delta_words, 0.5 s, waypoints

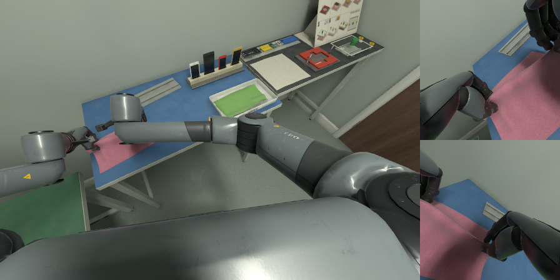R -291 517 377, 0 100 1, -45 -1 89, 0, tips 21 38 124, 24 54 123, 6 49 119, -13 57 121. L -446 540 287, 0 100 0, 45 0 -89, 0, tips 21 -39 123, 24 -55 123, 6 -50 120, -13 -57 121. Base. Camera 592, 0 86 50, 100 0 0

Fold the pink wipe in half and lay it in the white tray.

Rt501505498i499495498m500499500r500500500 L left 2 up 23 away 5t500496499i499506498m500501499r500500500 B500500500
